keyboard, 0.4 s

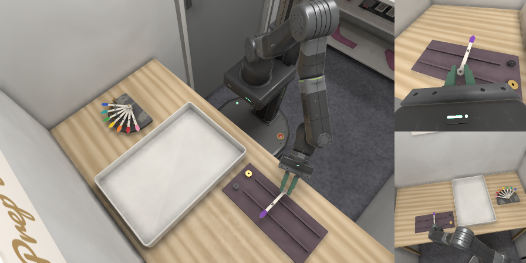R 262 960 277, -36 59 -73, -90 -1 44, 18. Base. Camera 1864, -6 87 49, 100 7 0

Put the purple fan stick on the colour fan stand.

> a72 r33 w47 i3 e6 x18
